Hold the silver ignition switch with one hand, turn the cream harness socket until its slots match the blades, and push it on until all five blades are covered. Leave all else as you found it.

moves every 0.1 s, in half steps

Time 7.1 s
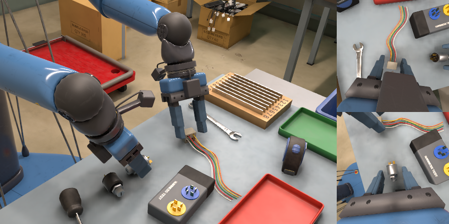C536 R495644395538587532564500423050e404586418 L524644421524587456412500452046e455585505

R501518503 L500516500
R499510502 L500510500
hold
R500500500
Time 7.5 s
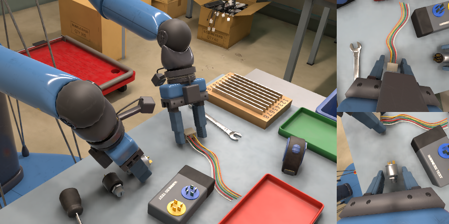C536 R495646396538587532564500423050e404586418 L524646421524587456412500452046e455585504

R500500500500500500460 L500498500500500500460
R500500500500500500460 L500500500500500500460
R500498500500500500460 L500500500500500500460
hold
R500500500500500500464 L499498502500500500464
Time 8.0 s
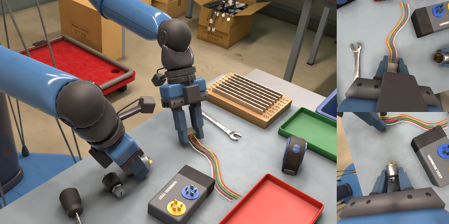C536 R495646396538587532564500423031e405586418 L524646421524587456412500452028e455585504

R500500500
hold
hold
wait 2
R497486503
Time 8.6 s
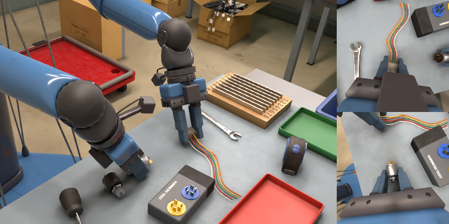C536 R495646396538587532564500423031e405586418 L524646421524587456412500452028e455585504

R496472505498498499500 L499500497
R494466508489498495500
R491468511479500493500
R491476509471500491500
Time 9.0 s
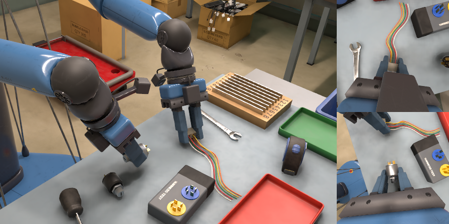C536 R493639398541589522564489424031e400588422 L524646421524587456412500452028e455585504

R494484504467500490500
R495488502466500487500
R495488502465500489500
R494488504467500490500
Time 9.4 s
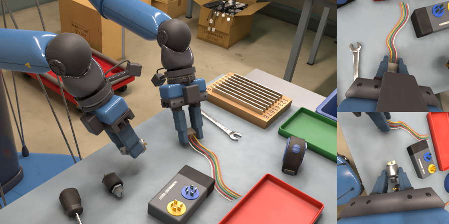C536 R492636398548588498562464430031e391589428 L524646421524587456412500452028e455585504

R494488504467498490500
R494488504465498489500
R493486506465500489500
R493488506465500489500
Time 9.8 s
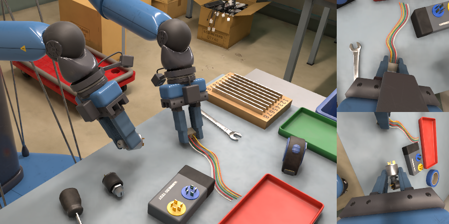C536 R491634399555580476559443443031e382590432 L524646421524587456412500452028e455585504

R493488506468500488500
R491488505468500488500
R493488506465500489500 L500496500
R492488508465500489500 L500484500
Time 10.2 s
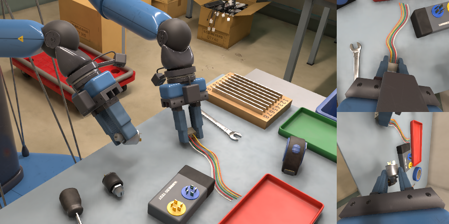C536 R489631401561567457554425461031e374590432 L524646421524587456412500452028e455585504

R492488508467500490500 L498472499502496501500
R492488508467500490500 L492464499505488502500
R490488509465500489500 L489460495509478504500
R490488509465498489500 L489468495511472505500
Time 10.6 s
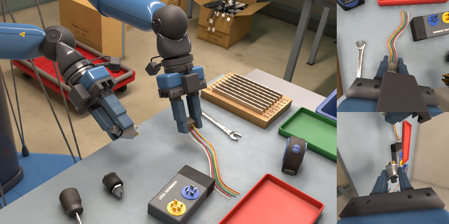C536 R487629403565548442548414482031e370589431 L522638420527589463418501442027e454585503

R492488508467498490500 L489480495512470508500
R493488510474500490500 L488486497514468508500
R492490512479500493500 L486490496515468507500
R491492509486500496500 L485490495513468506500
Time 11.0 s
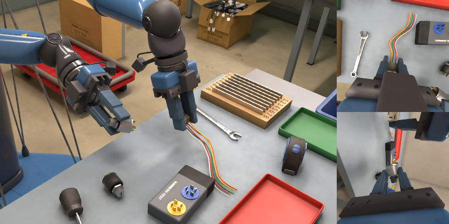C536 R485626405568533435543410499031e369589429 L519635419529593480435504424027e455583497

R492494508492500499500 L483492494513466506500
R496496505496500498500 L483494494515468507500
L481494494514468508500
L481496494514468508500
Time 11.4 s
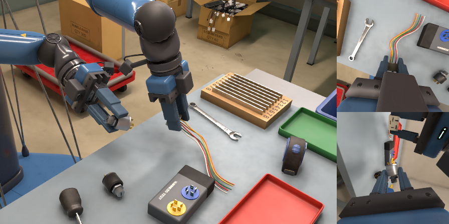C536 R485626406568530434542409501031e368589429 L515634418527596497456509411027e457579489

L481498494515468507500
L481498494515468507500
L478498495512468508500
L478498495512468508500
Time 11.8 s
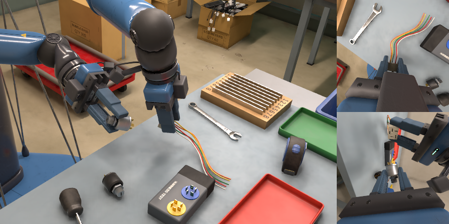C536 R485626406568531434542409501031e368589429 L511634417521597513479518404027e460574480

L479498493515468507500
L479498493515468507500
L477500492512468508500
L477500492512468508500
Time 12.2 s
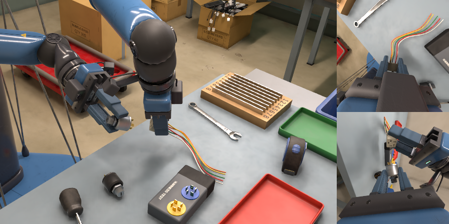C536 R485626406568531434542409501031e368589429 L506634415511595528502528404027e463566471

L477498492513470506500
L474496490509476504500
L470496489506482505500
L474496490503490503500
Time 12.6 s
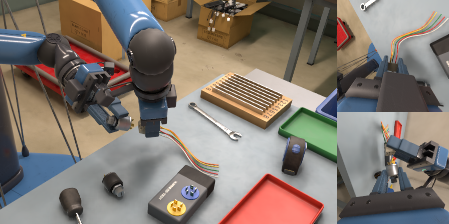C536 R485626406568531434542409501031e368589429 L500633413502593536517535408027e465556462

L482494492502496501500
L491496496
hold
L500500500
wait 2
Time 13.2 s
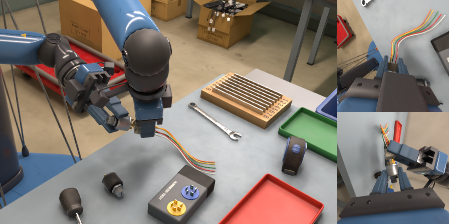C536 R485626406568531434542409501031e368589429 L498633412502593536518535408028e465555461

hold
L496498498
L492498499
L492498499502500501500
L495496498
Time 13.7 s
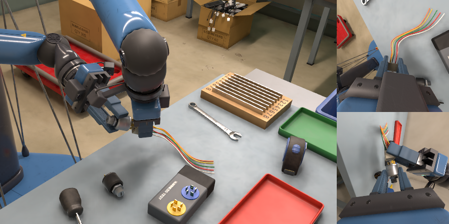C536 R485626406568531434542409501031e368589429 L497633412501593537518536408028e464555460

L495496498
L496498500
L496498500
L496498498
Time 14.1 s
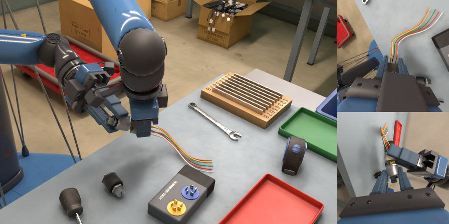C536 R485626406568531434542409501031e368589429 L496632412501593537518536408028e464555460

L496498498
L495496498
L495496498
L492496499
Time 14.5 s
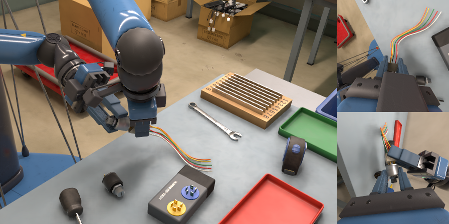C536 R484626406568531434542409501031e368589429 L495632411501593537518536409028e463555460

R501500503 L492496499
L493496497
L493496497
hold
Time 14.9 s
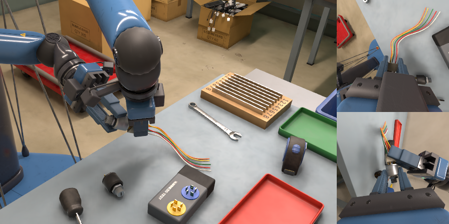C536 R484626406568530433542409501031e368589429 L495631411502593537518536409028e463556460

hold
hold
L491496496500502504500
L487494494
L487492494502504496500
